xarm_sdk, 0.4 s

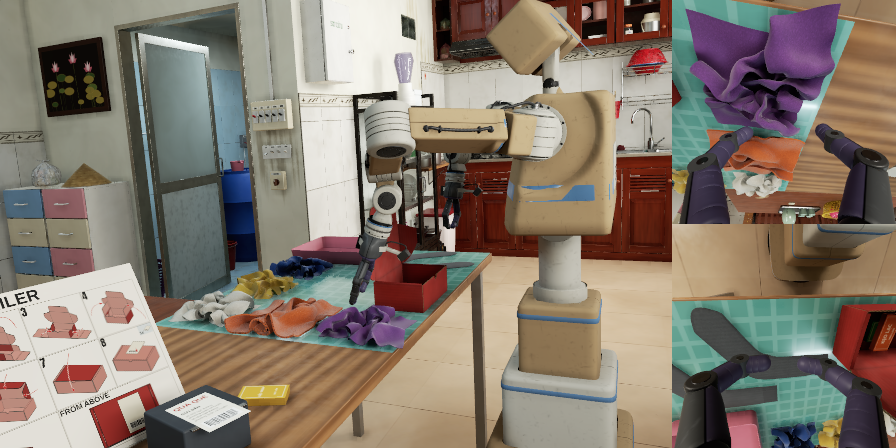R 352 -273 951, 10 13 -99, 5 99 14, 27, tips 0 -22 130, 0 22 130. L 414 301 906, 34 4 -94, -16 99 -2, 73, tips 0 45 146, 0 -44 147. Base. Camera -151 1516 1287, 44 -88 -16, -90 -44 -7
right.set_servo_cartesian([351.7, -273.3, 951.0, 172.1, 5.0, 176.3])
right.set_gripper_position(181)
right.move_thumb(0.0, -21.9, 130.0)
right.move_index(0.0, 21.6, 130.4)
left.set_servo_cartesian([413.8, 301.4, 906.1, -178.8, 20.3, -170.2])
left.set_gripper_position(490)
left.move_thumb(0.0, 44.9, 145.5)
left.move_index(0.0, -44.4, 146.6)
base.move(0.0, 0.0, 0.0)

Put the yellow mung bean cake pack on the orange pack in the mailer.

right.set_servo_cartesian([351.6, -272.8, 951.1, 172.1, 5.1, 176.3])
right.set_gripper_position(182)
right.move_thumb(0.0, -21.5, 129.3)
left.set_servo_cartesian([422.0, 424.5, 897.6, -179.4, 22.4, -165.8])
left.move_thumb(0.0, 45.0, 145.5)
left.move_index(0.0, -43.9, 146.6)
base.move(0.0, -0.1, 0.0)
